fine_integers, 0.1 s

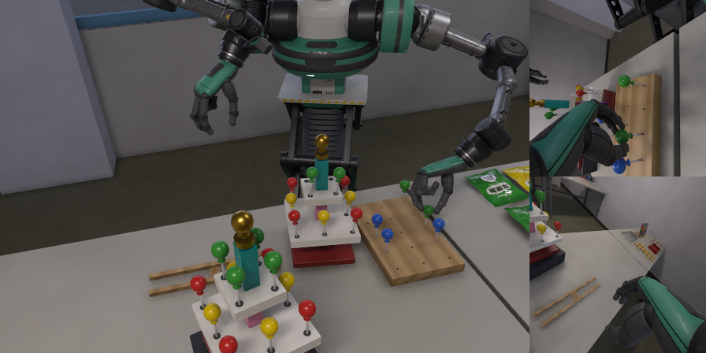R 507 -188 323, 6 6 -100, 70 -71 0, 45, tips 15 17 125, 23 77 125, 7 77 125, -10 41 66, -22 39 59. L 447 301 90, 53 -12 -84, 26 97 2, 21, tips 15 -26 125, 24 -63 125, 6 -61 126, -10 -40 66, -21 -39 59. Base. Camera 1322 111 754, -80 -20 -56, -21 98 -6
50655,-18841,32301,-28760,-11758,-1265,4518,1487,1686,12450,2332,7684,12540,672,7725,12499,-1013,4062,6557,-2170,3932,5938,44659,30146,8961,3405,25439,-713,2075,1518,-2643,12470,2426,-6297,12542,647,-6138,12606,-974,-4022,6607,-2133,-3898,5933,0,0,0

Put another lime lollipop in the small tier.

50649,-18839,32301,-28760,-11757,-1263,4503,1476,1665,12450,2364,7641,12560,669,7731,12495,-1019,4054,6544,-2124,3928,5912,44674,30151,9126,3405,25444,-713,431,1618,-3843,12170,2326,-5997,12442,647,-5638,12306,-974,-4022,6307,-2133,-3897,5733,2,-6,2
